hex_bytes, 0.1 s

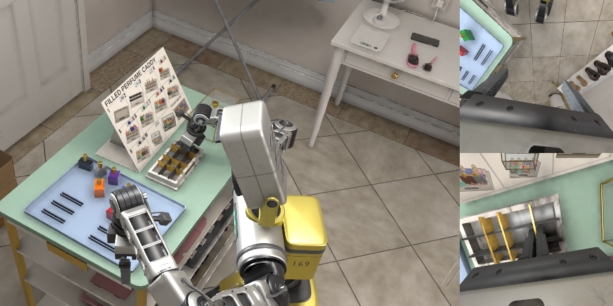R -6 1403 1472, -25 96 11, 43 1 90, 3. L -116 1099 761, 0 100 0, 4 0 -100, 110. Base. Camera 2207, 8 69 72, 99 -12 0

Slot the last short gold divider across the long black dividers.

7FE80080B800800800FF9800800800800800800000800800800
